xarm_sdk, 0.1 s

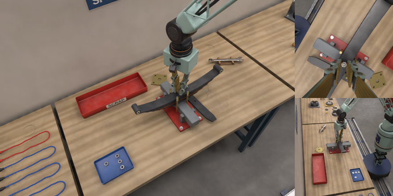R 752 154 173, 0 0 -100, 92 39 0, 18. Base. Camera 224 539 960, 57 -23 -79, -48 -87 -9
arm.set_servo_cartesian([752.1, 154.4, 172.6, -179.9, 0.1, 113.2])
arm.set_gripper_position(88)
base.move(0.0, 0.0, 0.0)

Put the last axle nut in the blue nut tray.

arm.set_servo_cartesian([752.0, 154.4, 174.6, -179.9, 0.1, 133.2])
arm.set_gripper_position(0)
